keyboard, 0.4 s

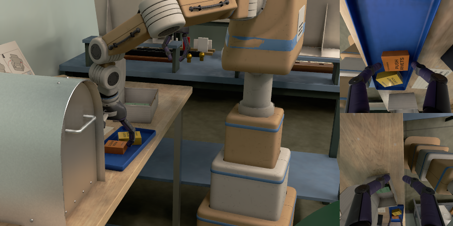R 30 405 1820, -5 99 -13, 94 0 -35, 28, tips 0 -23 146, 0 22 147. L -155 546 1287, 6 95 30, -98 0 19, 69, tips 0 43 146, 0 -42 147. Base. Camera 580, 1 33 94, 100 -2 0

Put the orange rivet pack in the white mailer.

R> x1 L> f8
